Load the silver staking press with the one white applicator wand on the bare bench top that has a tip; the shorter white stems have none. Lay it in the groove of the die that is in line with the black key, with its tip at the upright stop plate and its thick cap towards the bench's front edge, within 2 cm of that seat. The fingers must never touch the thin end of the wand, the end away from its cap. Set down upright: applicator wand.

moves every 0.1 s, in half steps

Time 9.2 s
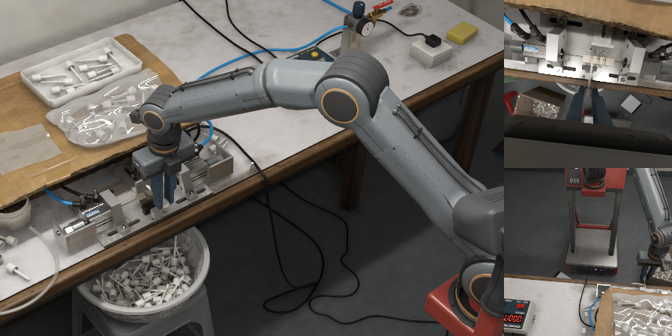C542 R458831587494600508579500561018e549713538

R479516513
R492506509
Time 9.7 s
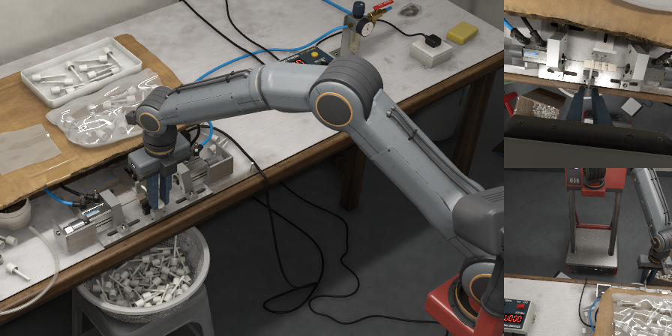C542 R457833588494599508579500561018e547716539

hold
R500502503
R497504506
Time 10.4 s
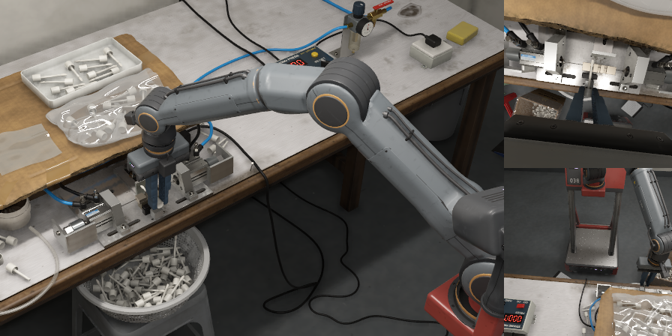C542 R456834590494599508579500561018e546718540

R497508506
R497508506501500501500
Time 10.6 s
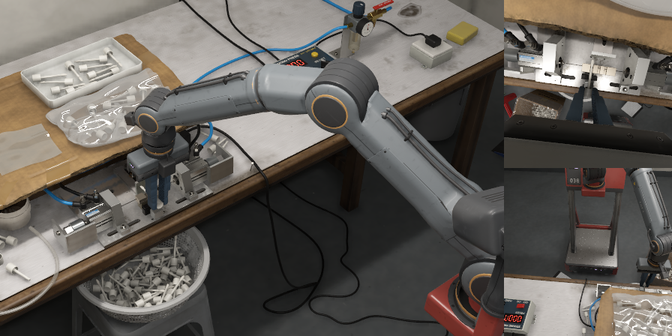C542 R456835590494599508579500561018e545719540

R497508506
R499508504
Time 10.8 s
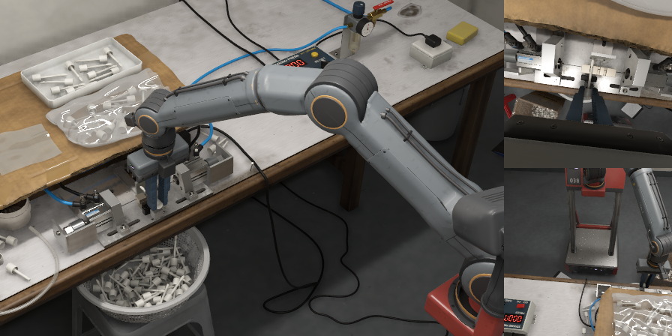C542 R455836591493599509579500561018e545719541

R497510506
R496508504
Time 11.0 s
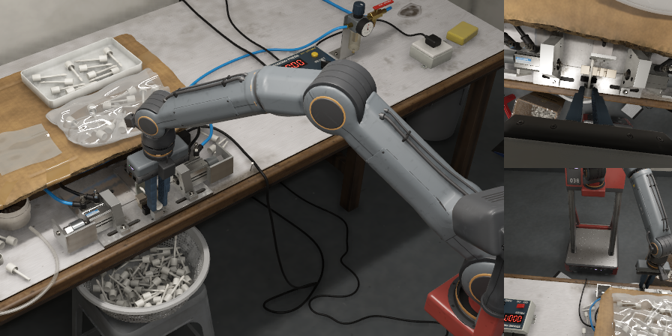C542 R455838592493599509579500561018e545720541

R497508503
R499510501
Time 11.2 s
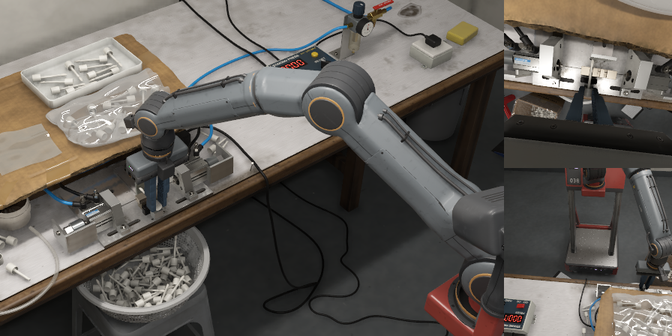C542 R455838592493599509579500561018e544721541

R500512503
R499508501
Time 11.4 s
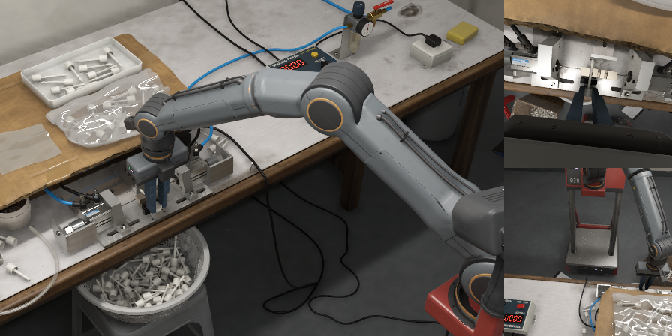C542 R455840592493599509579500561018e544721542

R499506501
R500506500
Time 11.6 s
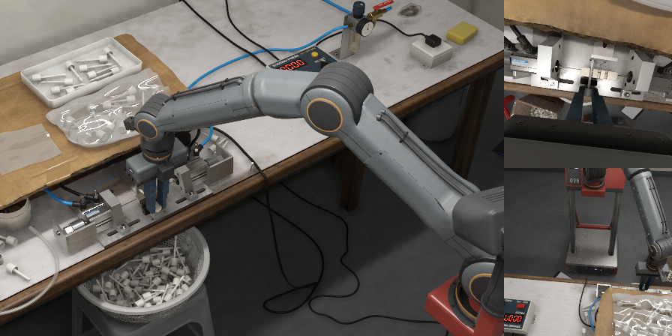C542 R454840592493599509579500561018e544722542

R500500500
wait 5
R500500500500500500517
hold
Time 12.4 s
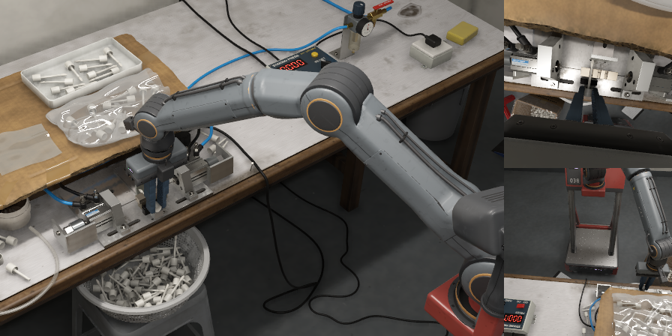C542 R454840592493599509579500561018e544722542

hold
hold
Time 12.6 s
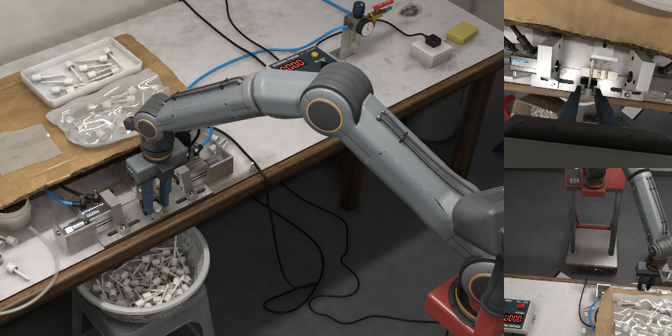C542 R454840592493599509579500561035e544722542

hold
hold
R501498501
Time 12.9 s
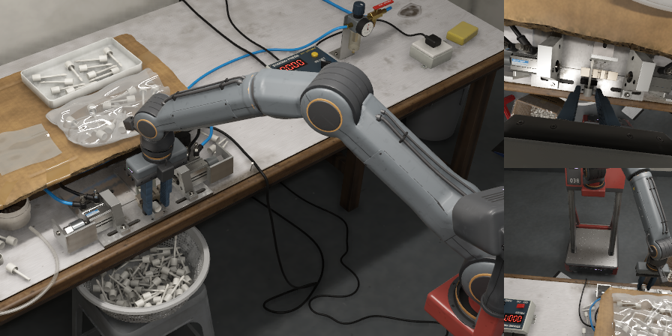C542 R454840592493599509579500561035e544722542

R501488499
R504476496502498504500
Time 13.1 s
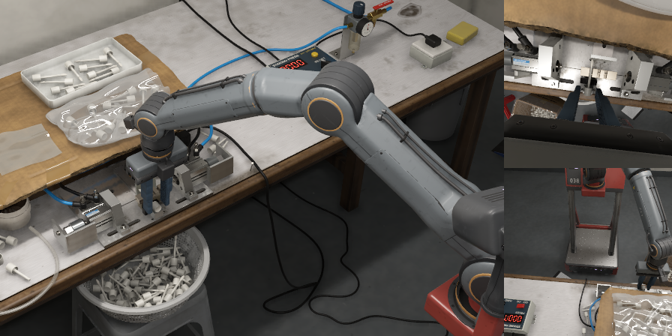C542 R455838592493599509579500562035e544721542

R505466489508498515500
R508456483512498525500
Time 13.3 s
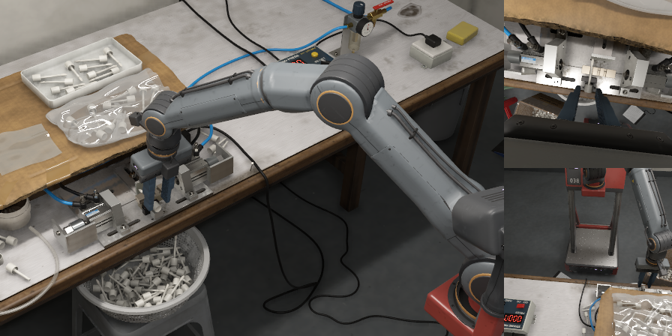C542 R455834590485598513578504562035e547716540

R515452473515496536500
R522452463518494542500
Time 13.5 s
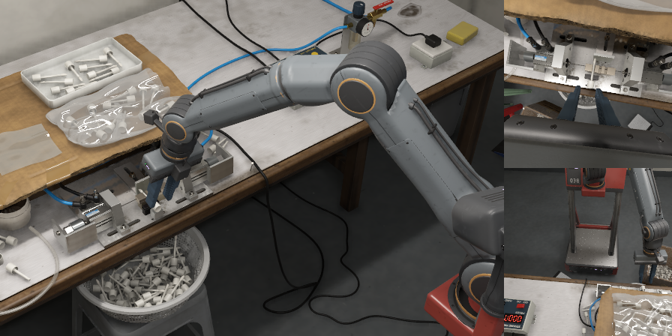C542 R457829587470594518576512564035e555706535

R528454455517494538500
R530464454512494528500
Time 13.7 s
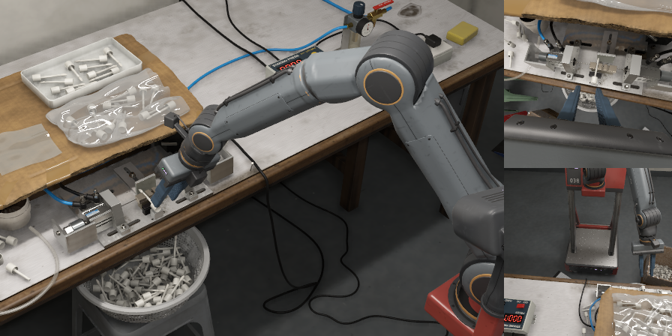C542 R460824582458588523573518567035e564697530

R524476463508496518500
R515486476503498508500
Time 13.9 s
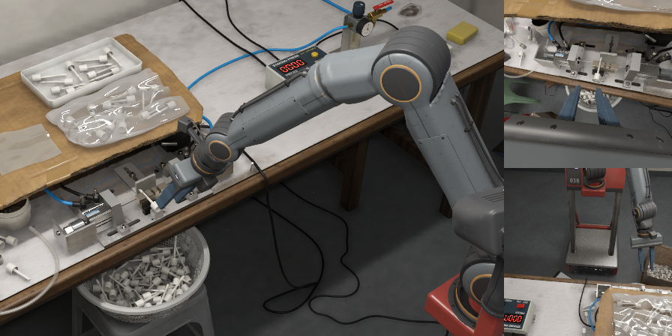C542 R463821578452584524570520568035e569693526

R507496490500498503500
hold
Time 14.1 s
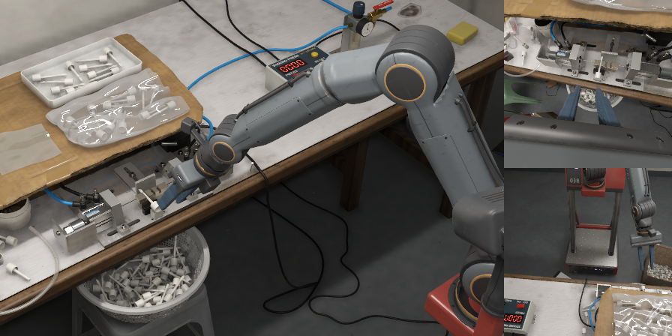C542 R463821578451584524570521569035e571692525

hold
hold
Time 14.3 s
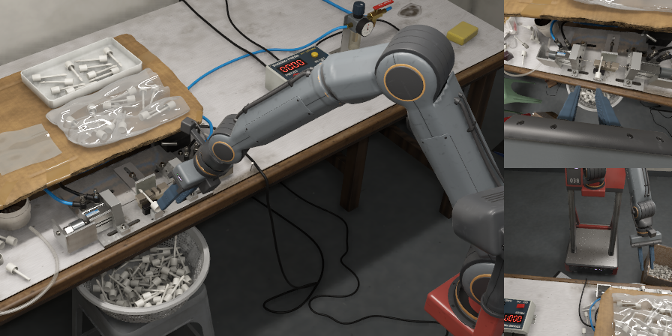C542 R463821578452584524570521569035e570692525

hold
hold
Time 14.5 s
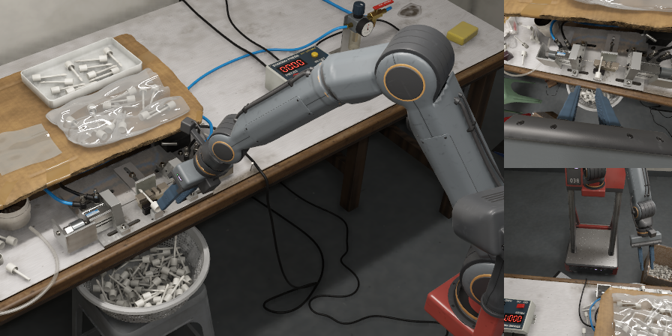C542 R463821578452584524570521569035e570692526

hold
hold
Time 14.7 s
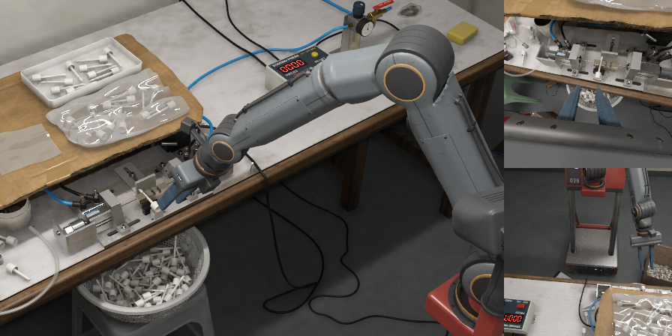C542 R463821578452584524570521569035e570692526

hold
hold
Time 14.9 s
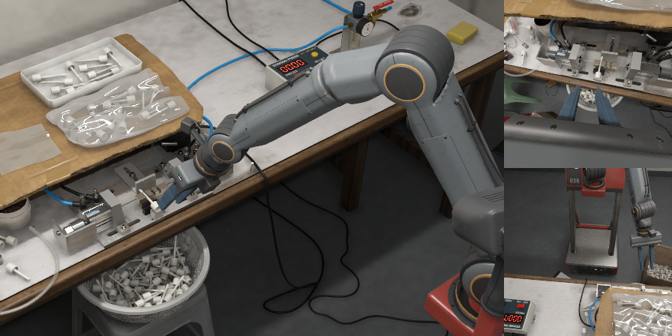C542 R463821578452584524570521569035e570692526

done
